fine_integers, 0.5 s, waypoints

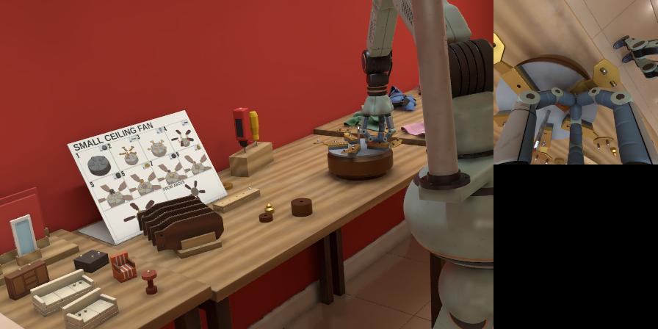R 412 -363 112, 0 1 -100, -33 94 1, 3, tips 0 -10 132, 8 5 132, -8 5 133. Base. Camera -546 1193 617, 68 -68 -29, -73 -68 -11
41222,-36281,11160,5252,-30961,-156,296,0,-968,13201,825,530,13245,-771,456,13273,0,0,0

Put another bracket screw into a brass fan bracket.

41291,-36353,11160,5250,-30958,-163,1353,0,-1554,13196,1351,870,13278,-1363,797,13299,-4,-9,0
